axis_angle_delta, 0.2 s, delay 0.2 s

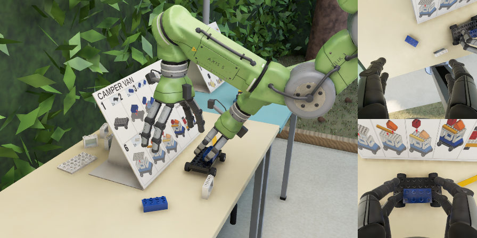R 409 62 64, 55 15 -82, 26 -96 0, 73, tips 18 -45 147, 18 44 147, -18 38 146, -18 -39 147. L 350 300 219, 0 0 -100, -15 -99 0, 126, tips 18 74 147, 18 -74 147, -18 -74 147, -18 74 147. Base. Camera -172 959 629, 56 -73 -40, -79 -61 0

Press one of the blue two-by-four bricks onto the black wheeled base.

right position: 0.0 0.0 0.0; thumb: 0.0 0.1 -0.1; index: 0.0 0.0 0.0; middle: 0.0 0.5 0.0; ring: 0.0 -0.4 0.0
base: 0.0 0.0 0.0
